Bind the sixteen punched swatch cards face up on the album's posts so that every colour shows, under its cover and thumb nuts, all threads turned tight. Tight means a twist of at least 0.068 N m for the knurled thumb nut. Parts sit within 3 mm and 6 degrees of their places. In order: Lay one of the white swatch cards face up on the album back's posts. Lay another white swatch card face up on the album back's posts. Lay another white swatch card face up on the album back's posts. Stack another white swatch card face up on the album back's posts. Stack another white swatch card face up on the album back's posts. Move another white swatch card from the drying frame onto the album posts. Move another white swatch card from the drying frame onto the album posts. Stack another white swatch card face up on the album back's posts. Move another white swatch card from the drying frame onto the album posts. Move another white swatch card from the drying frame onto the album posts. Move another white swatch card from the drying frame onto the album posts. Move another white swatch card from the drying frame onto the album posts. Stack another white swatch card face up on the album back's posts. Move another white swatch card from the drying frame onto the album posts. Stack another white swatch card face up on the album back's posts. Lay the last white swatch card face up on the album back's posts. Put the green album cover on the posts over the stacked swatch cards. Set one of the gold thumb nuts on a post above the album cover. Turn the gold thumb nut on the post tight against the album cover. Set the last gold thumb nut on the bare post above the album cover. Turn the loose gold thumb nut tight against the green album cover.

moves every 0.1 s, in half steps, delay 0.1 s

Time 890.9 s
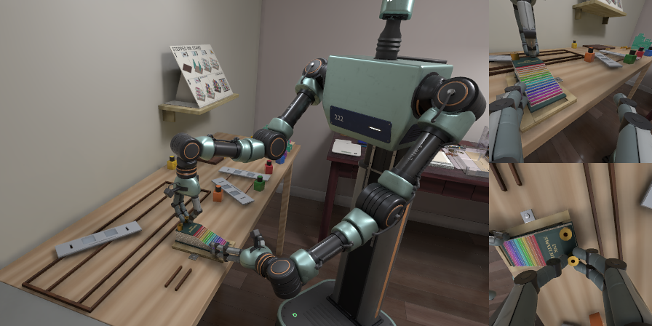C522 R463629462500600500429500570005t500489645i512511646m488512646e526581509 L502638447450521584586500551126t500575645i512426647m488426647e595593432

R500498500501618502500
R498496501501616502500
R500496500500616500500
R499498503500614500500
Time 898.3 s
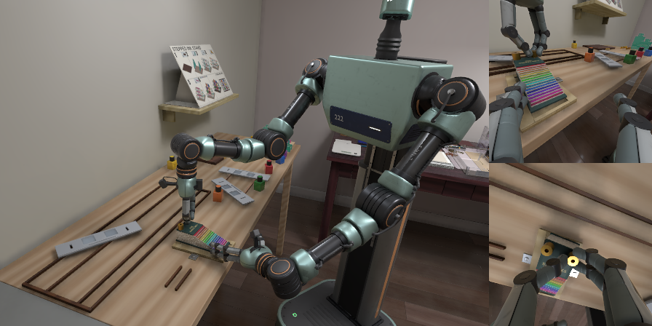C522 R463629462500600500515500599005t500489645i512511646m488512646e526581509 L502638447450521584586500551126t500575645i512426647m488426647e595593432

R501498502500610500500
R501496502500568500500
R501496502500530500500i500492497m500493498
hold
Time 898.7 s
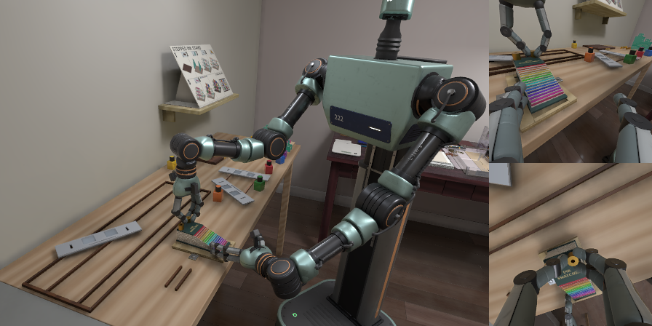C522 R463629462500600500570499572005t500489645i512511646m488512646e526581509 L502638447450521584586500551126t500575645i512426647m488426647e595593432

hold
R503498501499494503500t500507497i500494497m500495498
R503498501499484503500t500502499i500498499m500498499
R504498500500450500500t500499500i500501500m500501500
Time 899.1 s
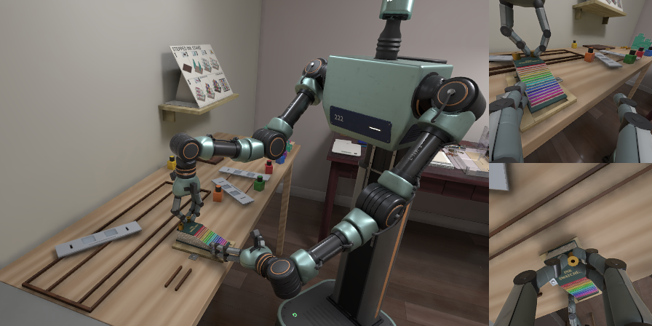C522 R462629462500600500568500573006t500489645i512511646m488512646e526581509 L502638447450521584586500551126t500575645i512426647m488426647e595593432

R504496500500414500500t500498500i500502500m500502500
R504496500500394500500t500497500i500503500m500504500
R504498500500390500500
R504498500500390500500
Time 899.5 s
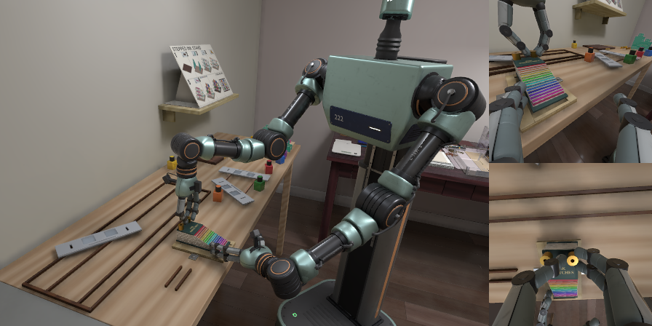C522 R463629462500600500515500599012t500485645i512514646m488514646e527581509 L502638447450521584586500551126t500575645i512426647m488426647e595593432

R504498500500390500500t500499500m500500499
R505498502500390500500t500499500i500501500m500499500
R505498502500388500500t500499500m500500501
R503498503500388500500t500499500
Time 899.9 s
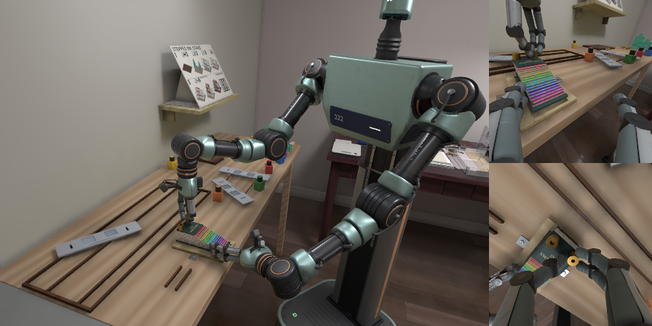C522 R463629462500600500440500580014t500484645i512515646m488515646e527581509 L502638447450521584586500551126t500575645i512426647m488426647e595593432

R503498503500390500500
R502498506500388500500
R502498506500388500500
R501498504500390500500
